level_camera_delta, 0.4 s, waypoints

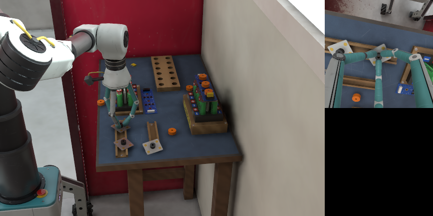R -138 781 1112, 0 100 0, 22 0 97, 11, tips 0 -11 199, 9 5 199, -12 6 199. Camera 804, 0 55 84, 100 1 0

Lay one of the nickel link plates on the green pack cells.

R500433526500488500489t500506498i491495497m510495496
